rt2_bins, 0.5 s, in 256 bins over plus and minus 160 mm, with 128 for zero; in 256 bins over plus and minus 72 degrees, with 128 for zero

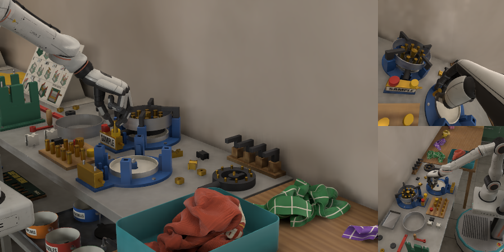R 583 68 939, 5 -1 -100, 88 -48 5, 3, tips 20 53 176, 34 79 178, 9 76 177, -15 61 80, -31 59 72. Base. Camera -455 -1437 1513, 64 70 -31, 74 -68 -1

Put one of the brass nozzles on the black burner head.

0 163 42 129 128 128 125 255 128 128 128 128 128 128 128 128 128 128 128 128 128 128 128 128 128 128
